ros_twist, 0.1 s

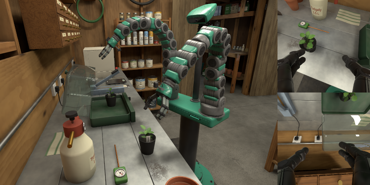R 639 -340 372, 67 -24 -70, 34 94 0, 79, tips 0 -49 146, 12 48 147, -12 47 147. L 671 245 155, 61 -9 -79, -13 -99 1, 97, tips 0 58 145, 12 -56 147, -12 -57 147. Camera 1194 829 532, -57 -75 -33, -79 61 -2

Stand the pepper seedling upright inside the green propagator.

right_twist: {linear: {x: 0.000, y: 0.000, z: 0.000}, angular: {x: 0.00, y: 0.00, z: 0.00}}
right_gripper: {position: 0.080}
right_thumb: {thumb_x: 0.000, thumb_y: 0.000, thumb_z: 0.000}
right_index: {index_x: 0.000, index_y: 0.000, index_z: 0.000}
right_middle: {middle_x: 0.000, middle_y: 0.000, middle_z: 0.000}
left_twist: {linear: {x: 0.032, y: 0.175, z: -0.009}, angular: {x: 0.00, y: 0.00, z: 0.00}}
left_gripper: {position: 0.098}
left_thumb: {thumb_x: 0.000, thumb_y: 0.000, thumb_z: 0.000}
left_index: {index_x: 0.000, index_y: 0.000, index_z: 0.000}
left_middle: {middle_x: 0.000, middle_y: 0.000, middle_z: 0.000}
